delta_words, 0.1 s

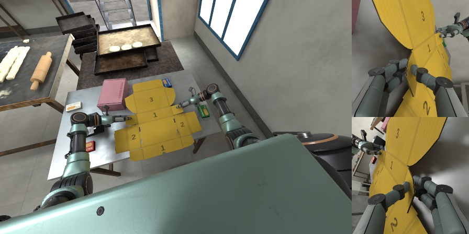R 20 633 451, -85 51 -10, 32 66 68, 0, tips 0 -8 145, 12 10 147, -12 4 146. L -293 633 362, 77 51 37, 63 -66 -41, 0, tips 0 8 145, 12 -10 147, -12 -4 145. Base. Camera 676, 0 86 51, 100 0 0

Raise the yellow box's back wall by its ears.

R right 3 up 4 near 7 tipaway 15 ccw 9 tipleft 6t500520489i500478490m500487493 L right 1 up 4 near 8 tipaway 15 cw 9 tipleft 2t500481489i500524488m500512493 B500500500
